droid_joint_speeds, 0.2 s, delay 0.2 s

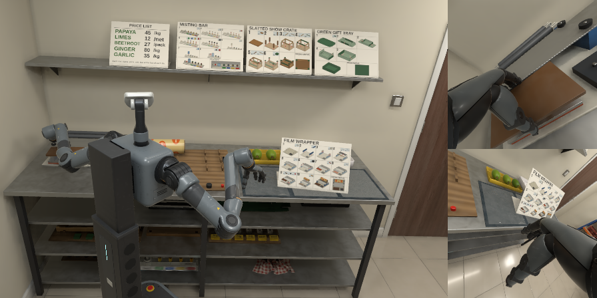R joints 4 60 3 138 48 -88 41, 488 -303 201, 0 0 -100, 100 -1 0, 96, tips 16 -10 123, 29 103 124, 6 104 125, -18 104 121. L joints -39 45 70 75 69 -64 -24, 68 852 89, 8 6 -100, -69 -71 -10, 92, tips 17 7 123, 29 -101 124, 6 -102 125, -18 -103 121. Torso joints 676. Base. Camera -793 -1207 1131, 68 59 -43, 67 -74 6

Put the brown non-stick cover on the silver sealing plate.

[-0.01, 0.00, 0.01, 0.00, 0.00, 0.00, 0.00, 0.01, 0.000, 0.000, 0.000, 0.000, 0.000, 0.000, 0.000, 0.000, 0.000, 0.000, 0.000, 0.000, 0.02, -0.02, -0.02, -0.02, 0.00, 0.03, -0.03, 0.19, 0.000, 0.000, 0.000, 0.000, 0.000, 0.000, 0.000, 0.000, 0.000, 0.000, 0.000, 0.000, 0.000, 0.000, 0.000, 0.00]
